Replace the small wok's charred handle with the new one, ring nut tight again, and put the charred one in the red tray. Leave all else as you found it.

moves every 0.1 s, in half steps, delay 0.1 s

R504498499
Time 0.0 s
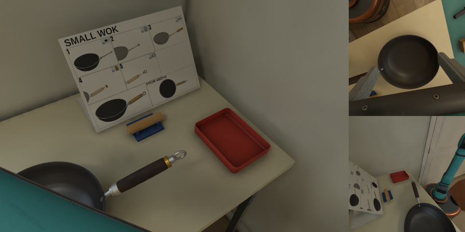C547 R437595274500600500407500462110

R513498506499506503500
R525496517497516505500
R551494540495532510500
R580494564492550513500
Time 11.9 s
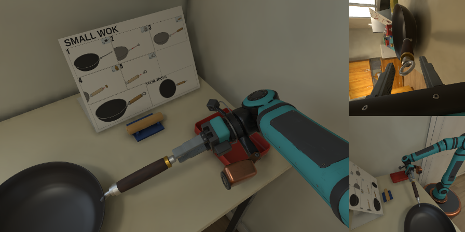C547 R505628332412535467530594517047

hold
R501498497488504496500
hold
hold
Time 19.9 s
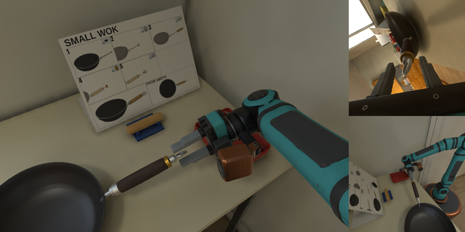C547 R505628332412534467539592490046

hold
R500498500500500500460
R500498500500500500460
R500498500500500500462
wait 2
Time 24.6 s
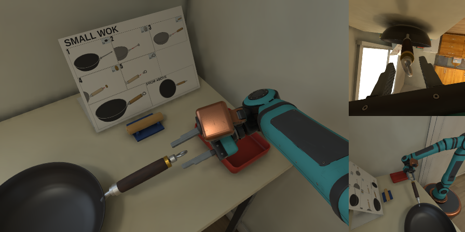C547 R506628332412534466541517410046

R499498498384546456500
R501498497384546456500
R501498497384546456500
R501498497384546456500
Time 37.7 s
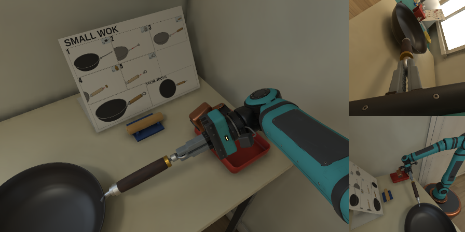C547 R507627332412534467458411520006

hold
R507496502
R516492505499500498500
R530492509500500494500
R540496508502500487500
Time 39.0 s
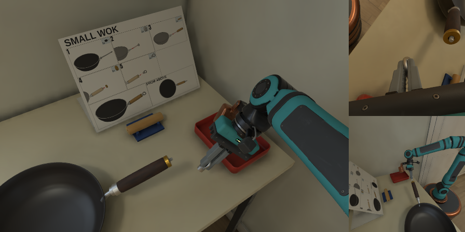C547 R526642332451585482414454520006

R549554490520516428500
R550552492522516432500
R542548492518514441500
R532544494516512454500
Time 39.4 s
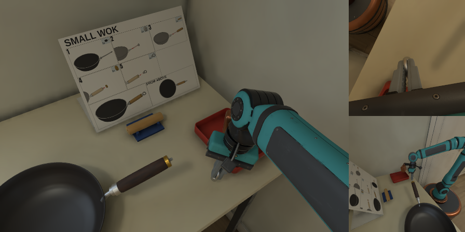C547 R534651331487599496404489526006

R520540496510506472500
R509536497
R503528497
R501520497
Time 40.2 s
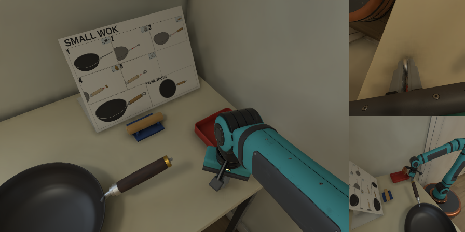C547 R536659330500600501404500528006

R499498498500500500540
R499498498500500500540
R499498498500500500537
hold
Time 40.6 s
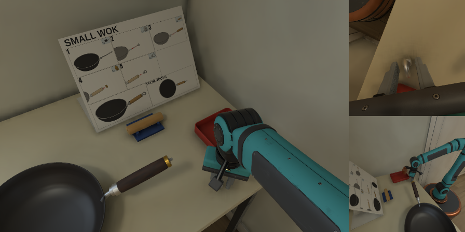C547 R536659330500600501404500528046

R502498499
hold
R502492499
R499480498
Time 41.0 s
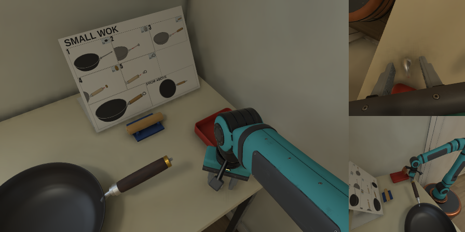C547 R537659331500600501404500528046

R497460497499502504500
R491442499496504512500
R481434500491506524500
R468438500484510539500
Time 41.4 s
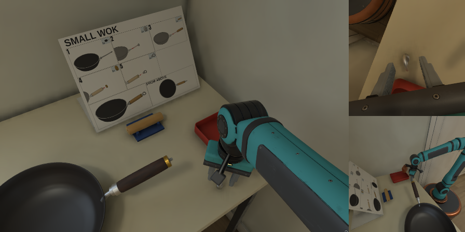C547 R535651331494600498405495530046

R456446502477514552500
R449450504471516560500
R447452505468514563500
R447452505468514563500
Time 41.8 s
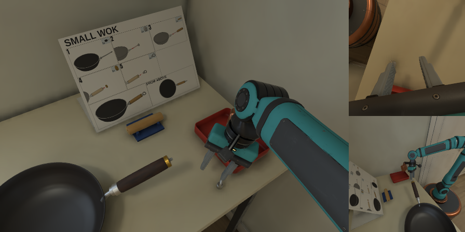C547 R527642331462591485414470541046

R449452504466514564500
R449450504464514563500
R449448506462512563500
R452448508461510561500
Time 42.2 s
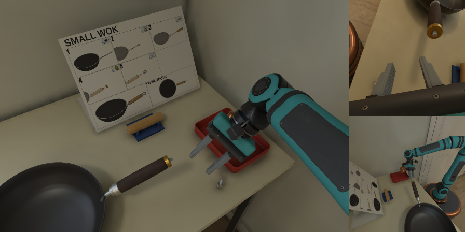C547 R518634332430566473433451556046

R453454505466508556500
R454464501471506546500
R458476495479504532500
R468490492487502519500
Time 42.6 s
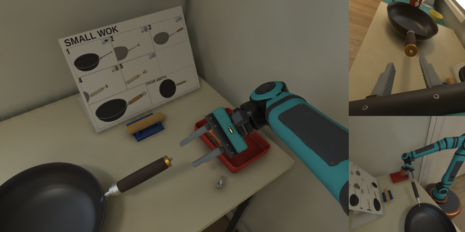C547 R510627333414538467450446567046

R479498492
hold
hold
hold
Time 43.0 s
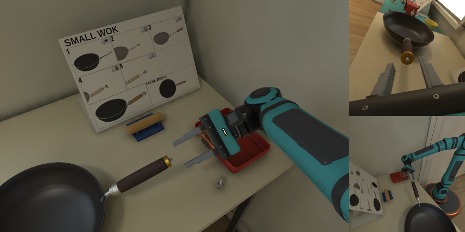C547 R507627332412534466452446569046

R494502496
R485504494
R473510490
R466512486
R466512486498500501500
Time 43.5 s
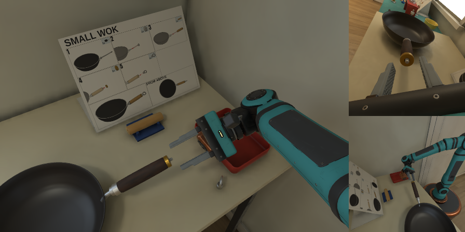C547 R503629331412534466452446569046

R473508488
hold
R494500496500500500460
R499498496502500499460
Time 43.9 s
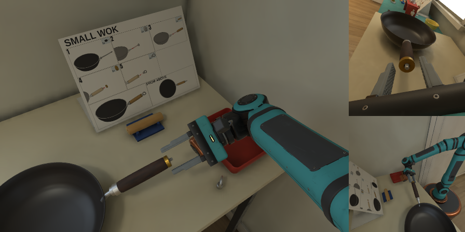C547 R500630330412534466452446570045

R499498498500500500460
R499498498500500500472
R502498499
R506496500
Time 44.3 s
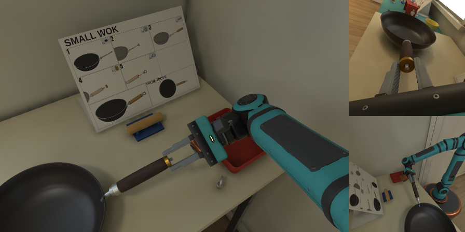C547 R500630330412534466452446569027

R516492503
R533486510
R546482516502500499500
R552490523503500491500
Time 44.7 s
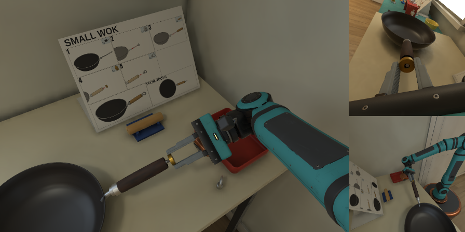C547 R504629332412534466452446569027

R548502524504502480500
R540524527506504462500
R533542529508506447500
R529556530510510436500
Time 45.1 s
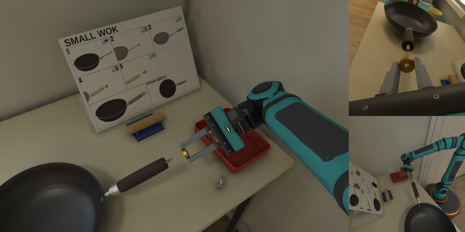C547 R512632336420551469444454569027

R528560533513512430500
R528562535517512429500
R528560535517514429500
R531560536519514430500
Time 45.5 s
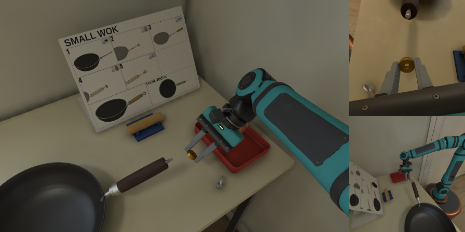C547 R517643343446581479434474571027

R533558535519516430500
R533556535522516432500
R530552534521516436500
R524548528520514447500
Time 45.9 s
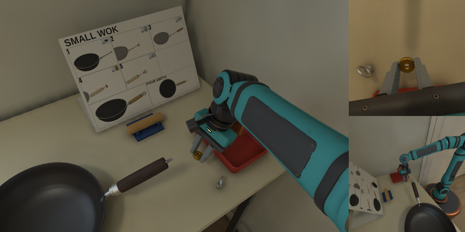C547 R523653349481598493434493575027

R518544522516510459500
R510540511509506476500
R506536504
R502528499
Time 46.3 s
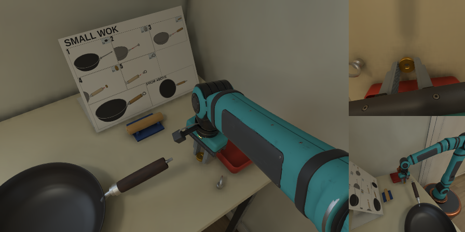C547 R525661352499600500437500578027

R501518497
R499508498
R499502498502500499500
hold
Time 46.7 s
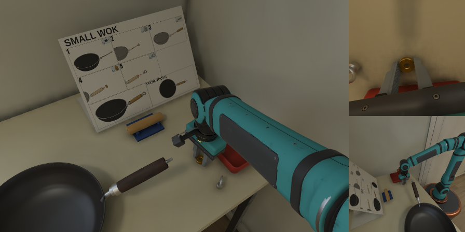C547 R525663352499600500437500578027

hold
hold
R499500498500500500519
hold
hold
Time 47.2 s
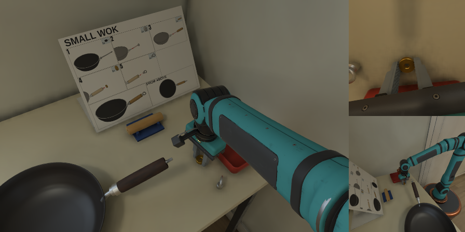C547 R525663352500600501437499578045

hold
R501490497
R502478499
R499454496
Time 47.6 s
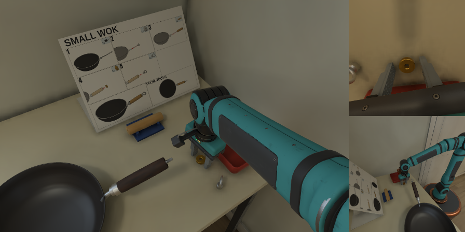C547 R525662352500600501437499578046

R493428492499502498500
R482406478501506496509
R467390465504508492500
R451384449505512490500
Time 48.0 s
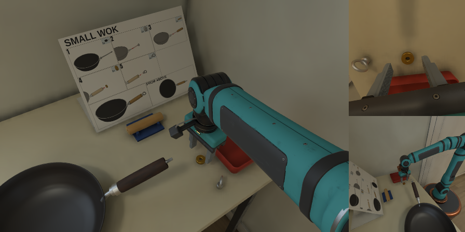C547 R523648349502600501440500580055

R439380438506514487500
R434382434506518485500
R431384430508518485500
R423402433508518485500
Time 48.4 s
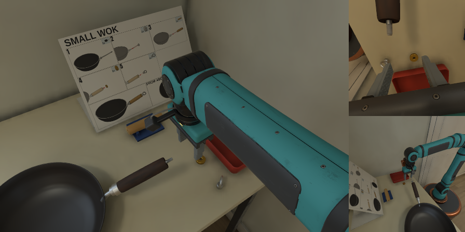C547 R512627338511599505448501585055

R411432435509518482500
R398474441510518480500
R387512445512518479500
R387538451511516482500
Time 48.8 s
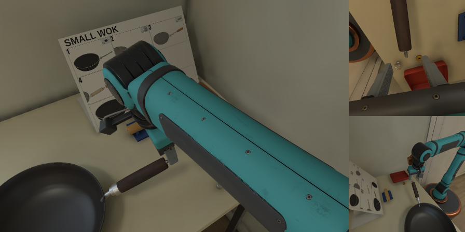C547 R495620328523597510458501591055

R399550458510514484500
R424548468
R451540480503504495500
R475526489
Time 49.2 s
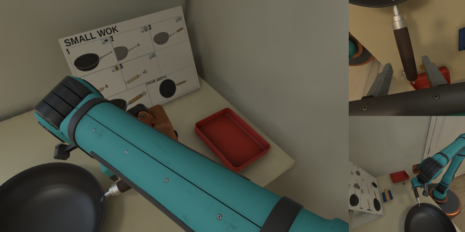C547 R480628322531594513463499593055

hold
hold
hold
hold
hold
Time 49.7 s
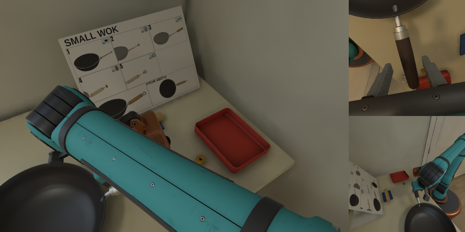C547 R479630321531594513463500593055

hold
R504498499
hold
hold
R502498499
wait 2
R504506501
R509516501
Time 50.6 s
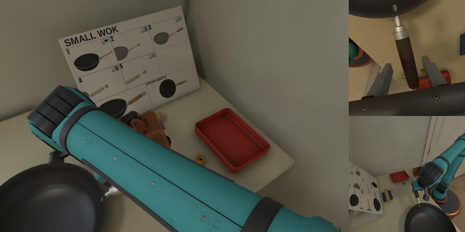C547 R479630322531594513463500593055

R514534504
R516544505
R516542505
R514532504
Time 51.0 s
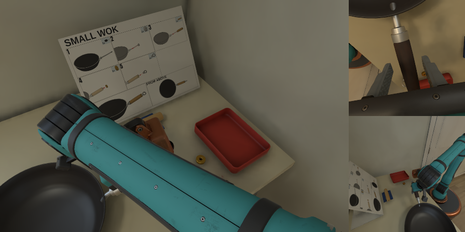C547 R481638323532594513463500593055

R509516501
R504506499500500500460
R502498499500500500460
R502498499500500500460
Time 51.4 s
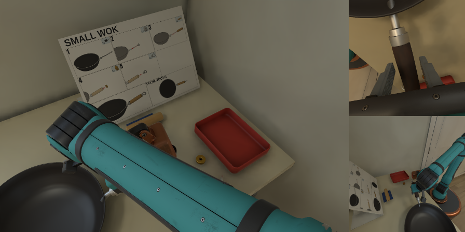C547 R482640323532594513463500593031

R502498499500500500469
R504498499
R507494502
R516492503
R533484510
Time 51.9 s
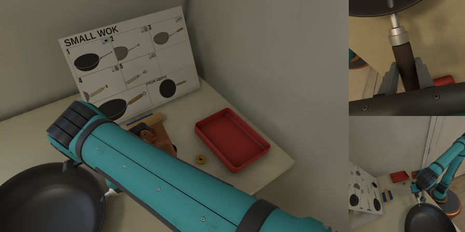C547 R483639323532594512463500593031

R552478517
R574468526
R589462534
R601458538
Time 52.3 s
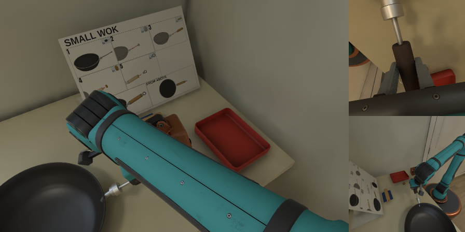C547 R494635327531594512463500593031

R606456541
R608456540
R608456540
R608460540502502499500
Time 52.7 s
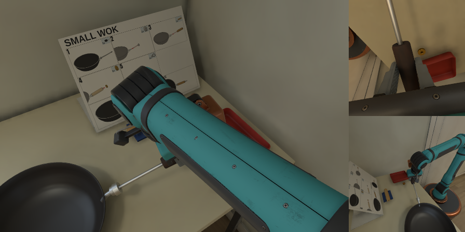C547 R514627336531594512463500593031

R603468544503508501500
R593486551504520507500
R578508558506534513500
R563534568507548521500
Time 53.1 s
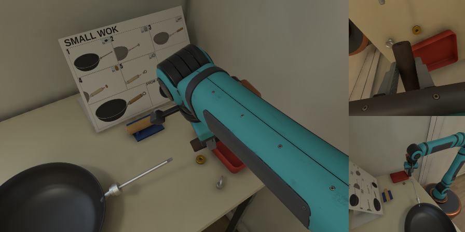C547 R528625343528595511473497596031

R551550572508558525500
R548560575506564525500
R546560575504566526500
R546560575502566525500
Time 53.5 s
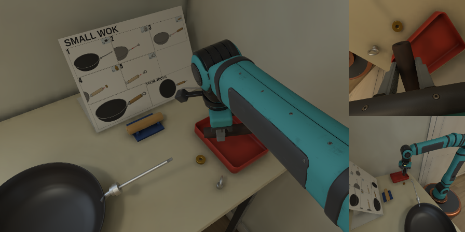C547 R537635356516599506511493599031

R545560573500566525500
R541564566499560522500
R536566558498552520500
R524568541498536513500
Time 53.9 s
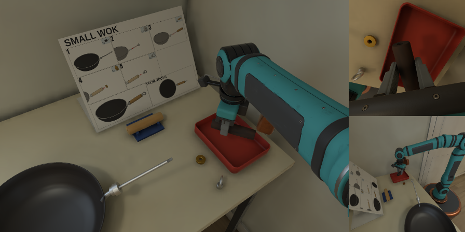C547 R544646369503600501547497588031

R514570523498522507500
R505564509499510503500
R501554502
R499536498
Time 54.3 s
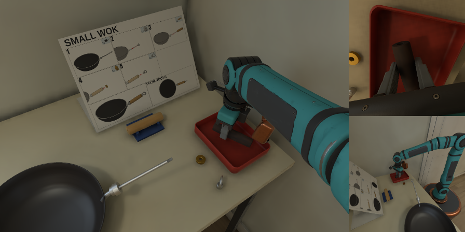C547 R546658372500600500555500583031

R499522498
hold
R499502498
hold
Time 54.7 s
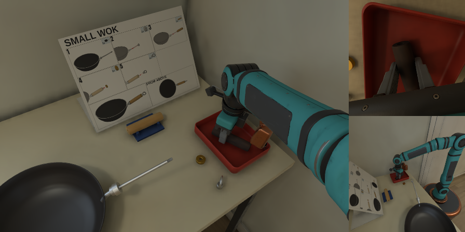C547 R546661372500600500555500583031

hold
R501498497500500500519
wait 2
R499498498
R499492498
R499480498
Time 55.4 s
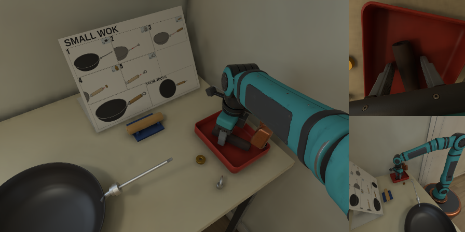C547 R546661372500600500555500583050

R497458499
R491436499500496500500
R473430501500488500505
R445438506500474500500
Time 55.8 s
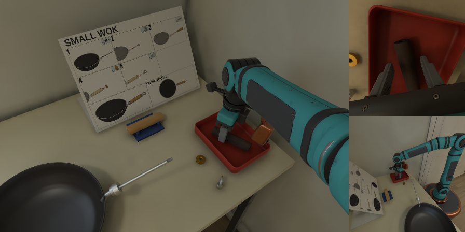C547 R545654372500600500554500584050

R411456511500458500500
R385472515500444500500
R367484517500434500500
R360488517500432500500
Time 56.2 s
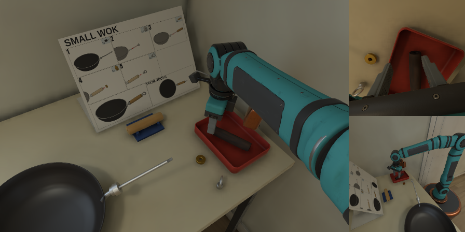C547 R530647374500600500531500595055

R356490518501430502500
R358490518501430502500
R359490519501430502500
R359490519501432502500
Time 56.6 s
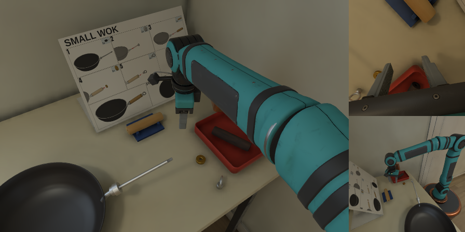C547 R505645378501600500489500599055

R367496517501436502500
R382504514501444502500
R415512509501458502500
R449516506501474502500
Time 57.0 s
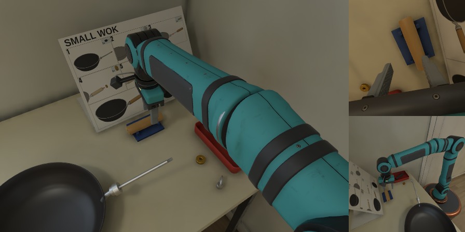C547 R483645381501600500453500588055

R478514503
hold
hold
hold
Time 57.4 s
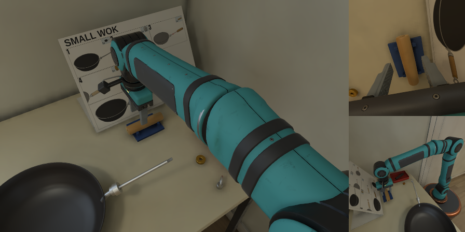C547 R478648381500600500446500584055

R502504499
R502512499
R499528498
R499538498
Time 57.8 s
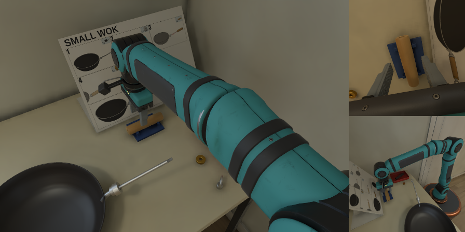C547 R478650382500600500446500584055

R499546498
R501548497500498500500
R501538497
R501526497
